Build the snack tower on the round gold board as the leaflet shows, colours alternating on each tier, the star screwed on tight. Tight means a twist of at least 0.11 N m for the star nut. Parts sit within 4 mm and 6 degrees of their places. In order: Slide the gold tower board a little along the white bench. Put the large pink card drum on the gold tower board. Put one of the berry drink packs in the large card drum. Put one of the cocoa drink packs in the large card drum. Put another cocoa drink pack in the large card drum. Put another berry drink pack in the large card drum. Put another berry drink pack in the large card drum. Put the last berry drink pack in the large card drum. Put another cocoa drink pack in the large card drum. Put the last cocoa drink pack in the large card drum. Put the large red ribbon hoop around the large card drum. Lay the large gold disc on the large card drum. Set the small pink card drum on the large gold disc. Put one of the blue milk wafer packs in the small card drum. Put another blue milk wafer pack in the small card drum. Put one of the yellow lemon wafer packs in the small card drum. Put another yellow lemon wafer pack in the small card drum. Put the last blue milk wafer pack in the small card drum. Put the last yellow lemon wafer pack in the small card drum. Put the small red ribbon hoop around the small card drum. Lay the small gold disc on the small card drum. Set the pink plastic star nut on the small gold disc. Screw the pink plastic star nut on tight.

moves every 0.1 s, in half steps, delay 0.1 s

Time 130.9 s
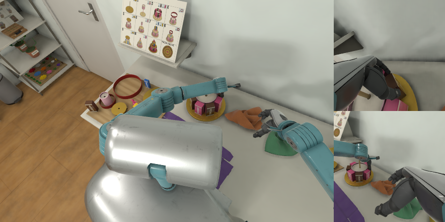C556 R569673342463590520548500588081t515498624i521595626m504595625e601653245 L550719426523597504517500402035t515488624i515419625m506457573e474664376

L502434501500498500500
L498414499499496502500
L487400497500494503500
L457414493499490504500
L425440487498484506500e445482532
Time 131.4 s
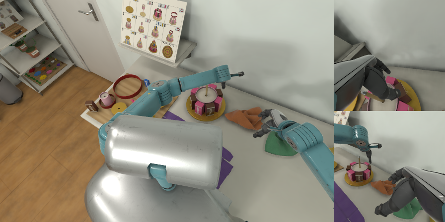C556 R569674342463590520548500588081t515498624i521595626m504595625e601653245 L548699426522597505521500402035t515488624i515419625m506456574e472657380

L402472484496480507500e428496531
L392498480495480509500e421508523
L387510479495480509500
L387512479496482507500
L388512482496484507500
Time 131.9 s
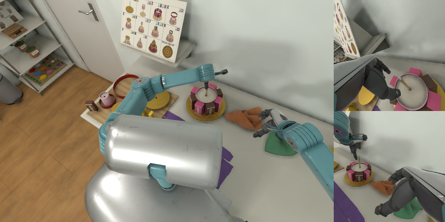C556 R569673342463590521548500588081t515498624i521595626m504595625e601653245 L521694421515599506537500407035t515488624i515419625m506456574e453657387

L388512485495484506500
L385512488496486505500
L384512490498486506500e404490496
L386512494496486507500e407482493
L386512496495484506500e409478487
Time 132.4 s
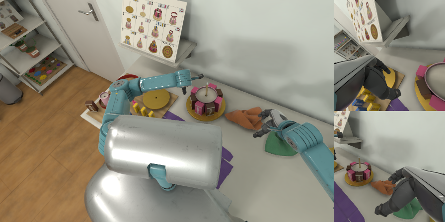C556 R569673342463590520548500588081t515498624i521595626m504595625e601653245 L491696417510599506549500413035t515488624i515419625m506456574e429658387

L386512499492478506500
L385510504491470508500
L387510508489468507500
L389510509489470507500
L387510511489474507500
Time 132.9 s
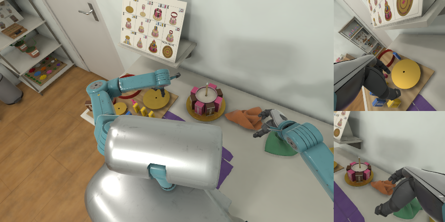C556 R569673342463590521548500588081t515498624i521595626m504595625e601653245 L460699418504600500568497427035t515488624i515419625m506456574e406651383

L387508511491476505500
L387508511493478505500
L387508511493478505500
L387510511493478505500
L386510512492478504500
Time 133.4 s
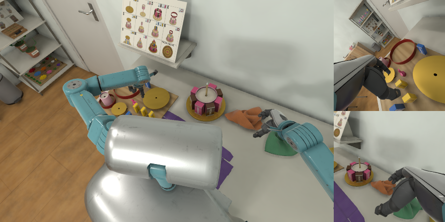C556 R569673342463590521548500588081t515498624i521595626m504595625e601653245 L430702420501600493583496444035t515488624i515419625m506456574e390638374

L386508512492480504500
L387508511493480505500
L387508511493480505500
L387508511493478505500
L386508512493478505500
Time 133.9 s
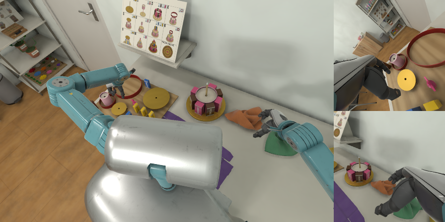C556 R569673342463590521548500588081t515498624i521595626m504595625e601653245 L400704423499599486592495461035t515488624i515419625m506456574e383626367

L386510512493478505500e494498492
L389510512493480505500
L389510512493480505500
L387510511493480505500
L390510510493480505500
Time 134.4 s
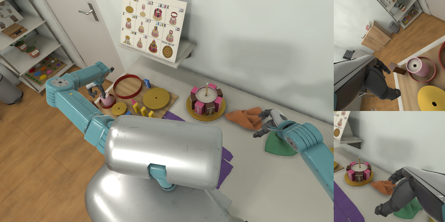C556 R569673342463590521548500588081t515498624i521595626m504595625e601653245 L369707425499598479598496480035t515488624i515419625m506456574e382625365

L400514511495480506500
L418522508495484506500
L452532504497492503500
L480536502
L496526502
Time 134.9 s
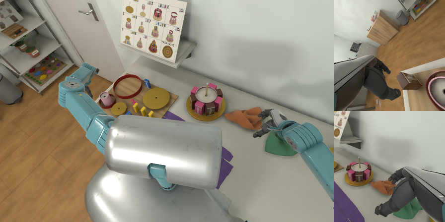C556 R569673342463590520548500588081t515498624i521595626m504595625e601653245 L349713427500597475600498494035t515488624i515419625m506456574e386635371

hold
hold
hold
hold
L501512498499496502500t500504500i500496500
L501524498499494502500
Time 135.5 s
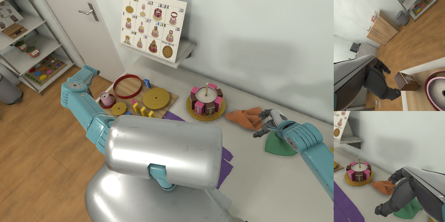C556 R569673342463590520548500588081t515498624i521595626m504595625e601653245 L348715427499597475600499493035t515488624i515419625m506456574e387638371

L502530501499496502500
L500526500
L500524500
L500520500
hold
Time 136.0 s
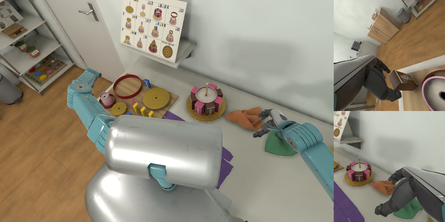C556 R569673342463590520548500588081t515498624i521595626m504595625e601653245 L348721427499596474600500496041t515491624i515415625m506456574e390644373

L500504500
hold
L500500500
Lt500496500i500503500
Lt500494500i500506500
hold
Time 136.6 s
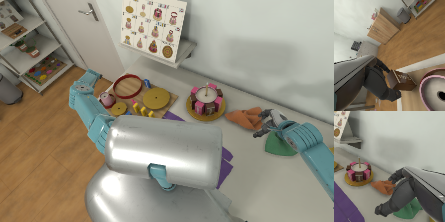C556 R569674342463590520548500588081t515498624i521595626m504595625e601653245 L349723427499596474600500496038t515490624i515417625m506456574e390645374

Lt500496500i500505500
Lt500497500i500505500
Lt500497500i500505500
Lt501497500i500505500
Lt501501500i500501500
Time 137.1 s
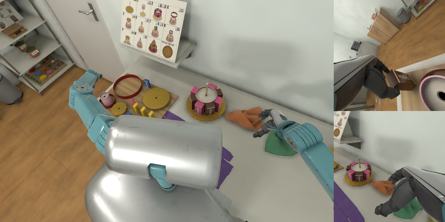C556 R569673342463590520548500588081t515498624i521595626m504595625e601653245 L349723427499597474600500496029t515484624i515424625m506456574e390645374

Lt501493499i501507499m500500499
Lt501485498i502514498m500500497
L500496500t501480496i502519496
L500472500500504500500m500500497
L504442501500510500500t501479496i502520495m500500497
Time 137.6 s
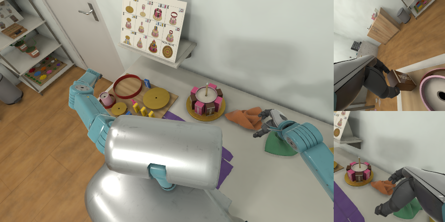C556 R569674342463590520548500588081t515498624i521595626m504595625e601653245 L349722427499596474600500496027t515482624i515426625m506456571e390645374

L521416499500514500500m500500497
L541408498500516500500m500500497
L558428499500524500500
L570456501498534499500m500500497
L577478501498546499500
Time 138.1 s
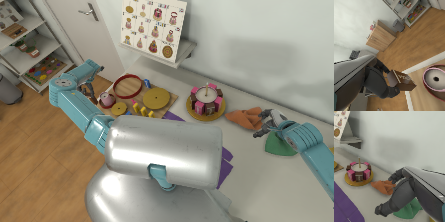C556 R569673342463590520548500588081t515498624i521595626m504595625e601653245 L358703427494597475598501478026t515482624i515426625m506456567e383627367

L581486500498552499500m500500497
L595490498498552499500e488480480
L608488498501552498500
L615488499501552498500m500499499
L617488500498550499500
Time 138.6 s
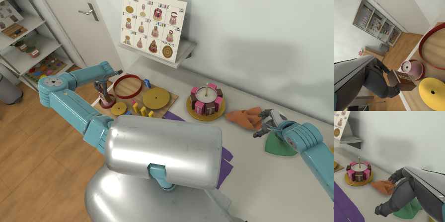C556 R569673342463591520548500588081t515498624i521595626m504595625e601653245 L383699427483597481577501436026t515482624i515426625m507456564e380620362

L618488499498550499500
L618488499498550499500
L616488498500550500500
L615488499500550500500
L615490499498550499500
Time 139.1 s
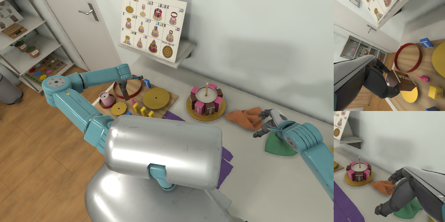C556 R569674342463591520548500588081t515498624i521595626m504595625e601653245 L414696427475596490539501408027t515482624i515426625m506455563e381623365

L618490499500550497500
L616488498500550497500
L612488499500552500500
L605488499500556500500
L597490499500558500500
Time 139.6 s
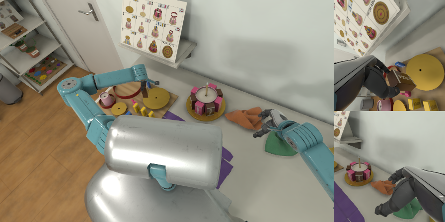C556 R569674342463591520548500588081t515498624i521595626m504595625e601653245 L444693428473596502493500400027t515482624i515426625m506455563e388634372

L588490500501560498500
L586490503500560497500
L595488508498552499500
L606488513500544500500e560544534
L614488516501540498500e574544536
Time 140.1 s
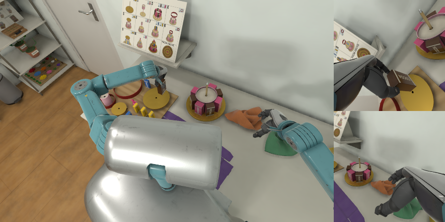C556 R569673342463591520548500588081t515498624i521595626m504595625e601653245 L466691429477596514448500415027t515482624i515426625m506455563e395643378

L613488521501538498500
L610488524500538500500
L610488527500540500500
L609488531501546498500
L607488531501550498500
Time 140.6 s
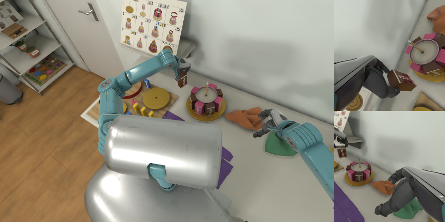C556 R569674342463591520548500588081t515498624i521595626m504595625e601652245 L497687435484596520421499439027t515482624i515426625m506455563e418653387

L595488529501554498500
L585494526501552498500
L572518523501538498500
L556542518501520498500
L531550510501508498500
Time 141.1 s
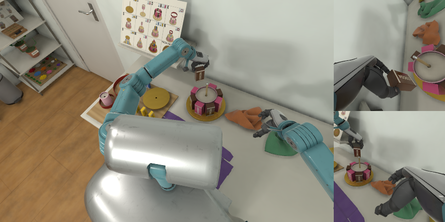C556 R569674342463591520548500588081t515498624i521595626m504595625e601652245 L523688443495597525402500480027t515482624i515426625m506455563e442653389

L509542505
L499524502
L498508499500500500500
hold
L500500500
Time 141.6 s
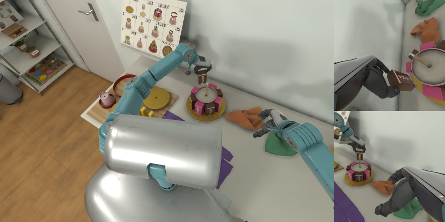C556 R569673342463590520548500588081t515498624i521595626m504595625e601652245 L526696444496597526402500482027t515482624i515426625m506455563e447656388

hold
hold
hold
L500518500494498501500
L502538501488498498500
L502554501491498498500
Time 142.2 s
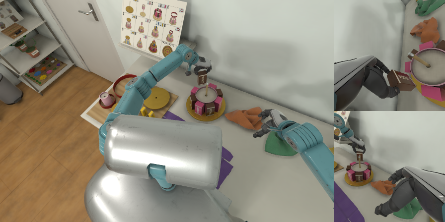C556 R569673342463590520548500588081t515498624i521595626m504595625e601652245 L526697444496597524402500482027t515482624i515426625m506455563e447657388

L500564500
L498570499
L498568499
L500558497
L501548496
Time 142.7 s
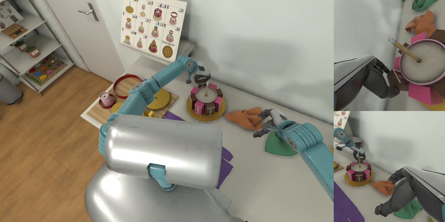C556 R569674342463590520548500588081t515498624i521595626m504595625e601653245 L526716444496598520402500481027t515482624i515426625m506455563e450663385

L502528494
L503514490
L502504491502500501500
L499502494504500501500
hold
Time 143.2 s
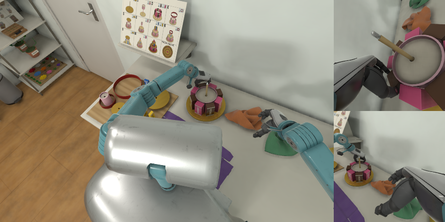C556 R569673342463590520548500588081t515498624i521595626m504595625e601652245 L526721443496598521402500481027t515482624i515426625m506455563e451666384

hold
hold
Rt500503501m500499500 L500504500t500490498i501510498
Rt500509501i500497500m500497500 Lt501500500i500501500e499494504
Rt500503500i500499500 Lt500501500i500499500
Rt500504500i500498500 L500502500t500501500i500498500
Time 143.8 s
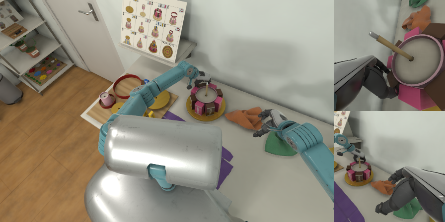C556 R569674342463590520548500588075t515503625i521593626m504593625e601653245 L526721442496597522402500481029t514484624i515425625m506455563e450666384

Rt500498500 Lt500501500i500498500
Rt500498500 Lt500502500i500497500
Lt501504500i501495500m500501504
Lt501504500i500494500m500500506
Lt502504500i501495500m500500506
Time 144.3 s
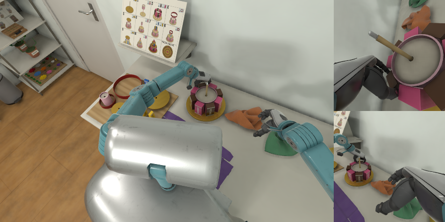C556 R569673342463590520548500588075t515502624i521592626m504592625e601653245 L526722442496597522402500481034t514487624i515421625m506456565e450666384

Li500496500m500500506
R506504492500504500500 L500494500m500501505
R519512477500510500500 L499482502i500499500m500501504
R533522460499518502500 L499464504498498499500t500499500i500501500
R546530447499526502500 L500448503497498500500i500502500
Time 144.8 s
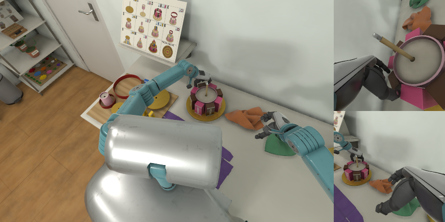C556 R572675339464590522553500585075t515502624i521592626m504592625e601653242 L526719443496597522402500481038t516489624i515416625m506457574e449665385

R550532443497528500500 L502432494494496501500i500502500
R546530447497524500500 L504416483493494499500t500499500
R537524458499520502500 L506420461490488497500i500501500
R524516471499514502500 L511442434482478493500
R514510483498508499500 L514464411475474492500
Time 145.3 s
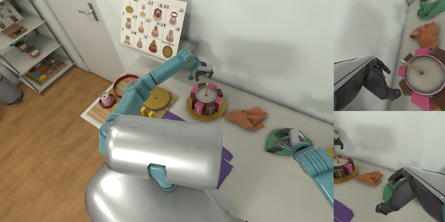C556 R583683326468590529570502572075t515502624i521592626m504592625e601653226 L527700437496599515404501473036t515488624i515419625m506457574e446659387

L515476403475474492500
L516478399478476492500
L516478399479476493500
L516476399478476492500
L517478398478474489500
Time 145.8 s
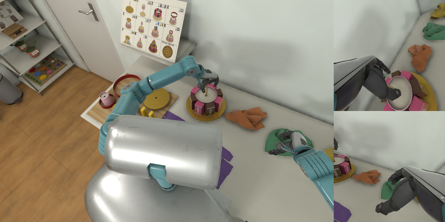C556 R585683325469591529571502570075t515502624i521592626m504592625e600653223 L532693410503600495413500452036t516488624i515419625m506457574e440662387

L516478399477474486500e498516493
L515478401479474485500e502516491
L513478399480474483500e509522489
L515478398480472483500
L514482405480474486500
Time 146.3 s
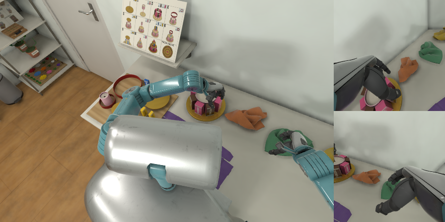C556 R585683325469591529571502570075t515502624i521592626m504592625e600653223 L537687382520596480427500432036t516488624i515419625m506457574e441667384

L512482419483478489500
L509488440488484490500
L505492463492490494500
L503496481
hold
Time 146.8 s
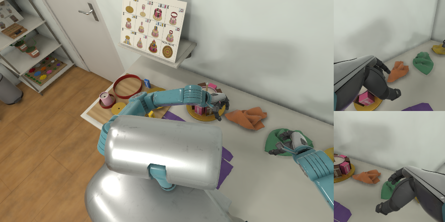C556 R585683325469591529571502570075t515502624i521592626m504592625e600653223 L540683365532591473439498421036t516488624i515419625m506457574e447673380

L501500498498500499500
hold
hold
L497508529506508505500t500501500i500499500
L493514559512516510500
